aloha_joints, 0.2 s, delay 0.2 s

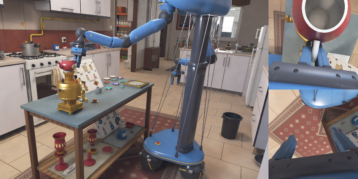R joints -12 -35 118 -1 -81 12, 209 -187 801, 5 0 -100, 0 100 0, 94. L joints 68 53 52 -12 -94 -138, 276 853 1057, -10 25 -96, 93 37 0, 15. Torso joints 747. Base. Camera -1014 1444 1330, 72 -63 -30, -65 -76 5
[1.184, 0.918, 0.910, -0.204, -1.633, -2.409, 0.16, -0.213, -0.609, 2.063, -0.011, -1.416, 0.215, 1.00, 0.747, 0.000, 0.000, 0.000]

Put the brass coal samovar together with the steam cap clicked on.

[1.185, 0.907, 0.906, -0.207, -1.613, -2.406, 0.08, -0.212, -0.609, 2.063, -0.011, -1.416, 0.214, 1.00, 0.747, 0.000, 0.000, 0.000]
